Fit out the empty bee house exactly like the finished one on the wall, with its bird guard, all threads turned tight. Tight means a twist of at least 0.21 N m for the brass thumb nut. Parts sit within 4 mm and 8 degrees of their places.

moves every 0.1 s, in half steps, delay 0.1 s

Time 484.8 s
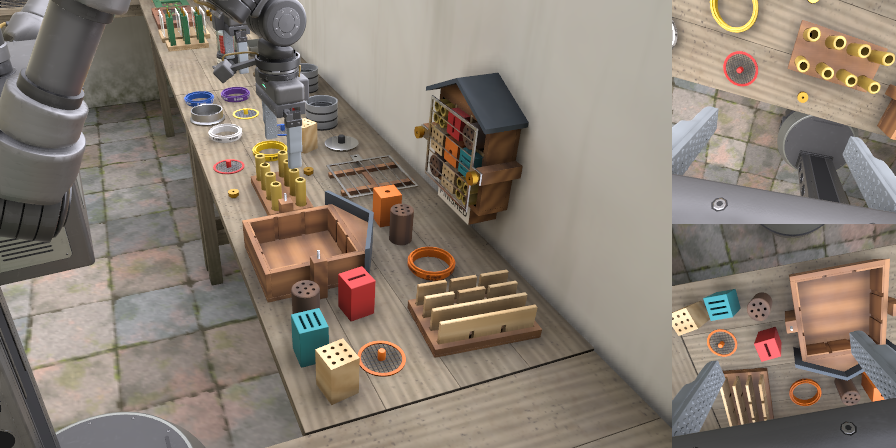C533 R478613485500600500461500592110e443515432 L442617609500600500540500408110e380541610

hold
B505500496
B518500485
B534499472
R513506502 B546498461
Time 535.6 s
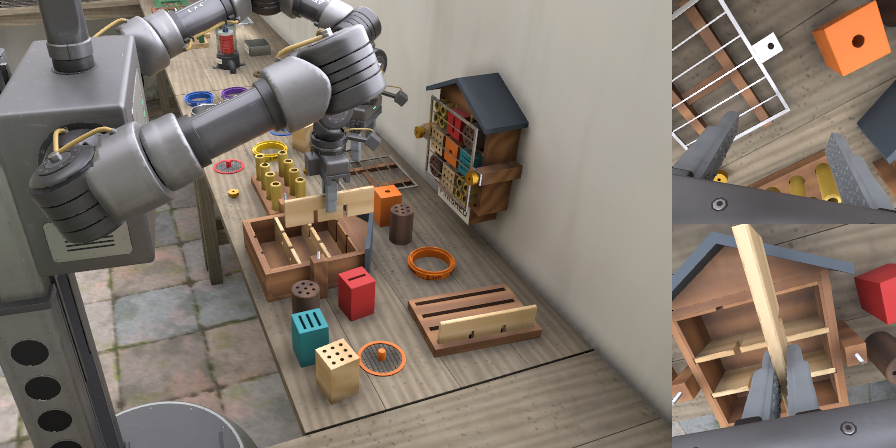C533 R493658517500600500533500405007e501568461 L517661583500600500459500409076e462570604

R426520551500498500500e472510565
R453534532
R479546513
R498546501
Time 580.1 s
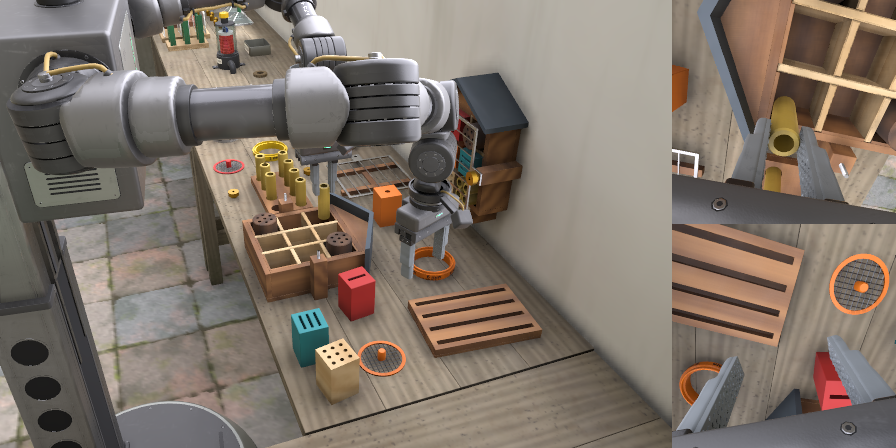C533 R539662470500600500427500432074e513566421 L494667543500600500406500466024e475568591

L500546500
L500534500
L500518500
hold
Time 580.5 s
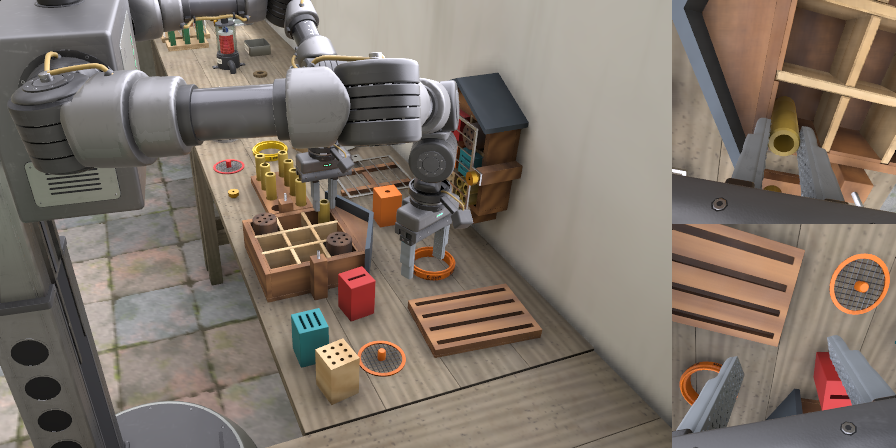C533 R539662470500600500427500432074e513566421 L494677543500600500406500466024e475574590

hold
L498498499500500500510
L500498500500500500505
hold
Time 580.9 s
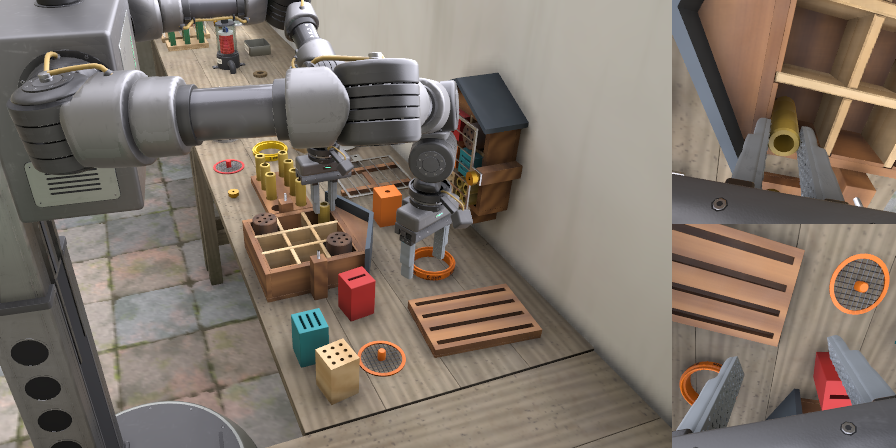C533 R539662470500600500427500432074e513566421 L494677543500600500406500466031e475574590

hold
L498496501
L498480501e499478502
L497460503500500500503
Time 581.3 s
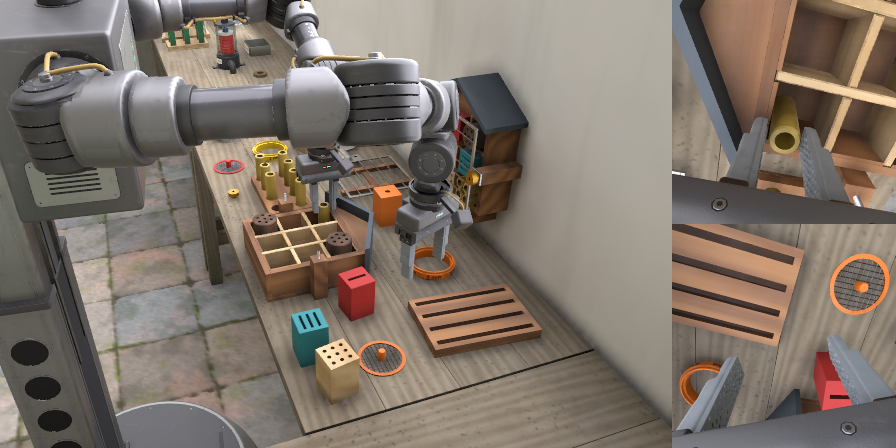C533 R539662470500600500427500432074e513566421 L494675543500600500406500466029e475573590

L488446526
L476444553500500500508
L464464577
L455488593498502499505
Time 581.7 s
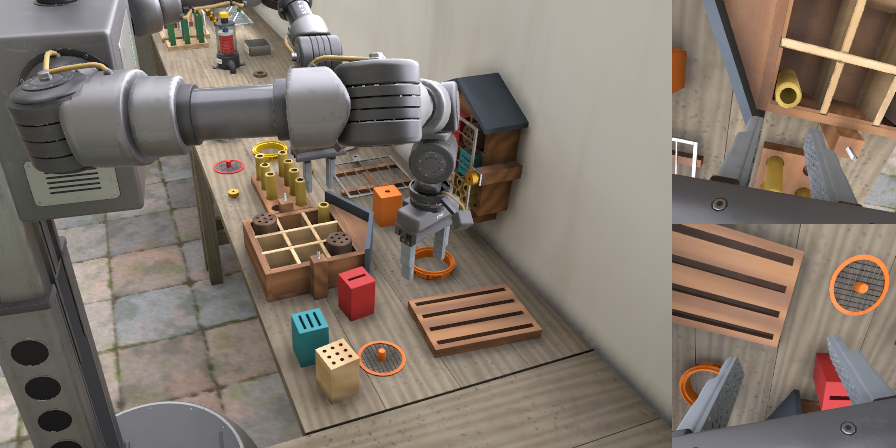C533 R539662470500600500427500432074e513566422 L489665552500600500406500466037e469564601

L454500599e436492589
L458502592500500500500e437492577
L468510564e455500553
L480518538
